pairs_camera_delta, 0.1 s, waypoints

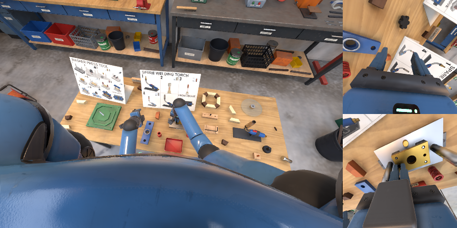R 43 43 932, -1 44 90, 92 34 -16, 8. L -213 9 869, -2 -24 97, -19 -95 -24, 65. Base. Camera 923, 0 -44 -90

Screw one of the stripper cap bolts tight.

R: position x=+1 y=-1 z=+1 rotation rx=+0.1 ry=-0.1 rz=-0.3 grip=+6 | L: position x=+1 y=+0 z=+0 rotation rx=+0.1 ry=+0.1 rz=+0.1 | base forward=+0 left=+0 turn_left=-0.1
